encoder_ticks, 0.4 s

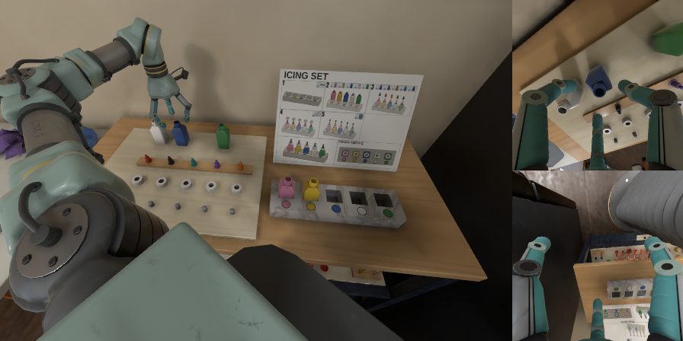R joints 154 48 -137 130 -81 88 124, 335 -253 1122, 0 0 -100, 0 100 0, 142, tips 0 -82 147, 71 41 147, -71 41 147. L joints 104 87 -100 77 -129 116 -104, 357 662 985, 0 0 -100, 57 -82 0, 70, tips 0 43 147, 37 -22 147, -37 -21 147. Torso joints 371. Base. Head 41 49. Camera 83 53 1403, 50 43 -75, 65 -76 0
3806,2595,489,3525,1129,3051,3453,142,0,-82,147,71,41,147,-71,41,147,3233,3042,915,2922,582,3362,864,70,0,43,147,37,-22,147,-37,-21,147,371,0,0,2048,2512,2602

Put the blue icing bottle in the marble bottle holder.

3806,2595,489,3525,1129,3051,3453,142,0,-82,147,71,41,147,-71,41,147,3167,3041,892,2917,662,3239,923,54,0,34,147,30,-18,147,-29,-17,147,371,0,0,2048,2511,2602
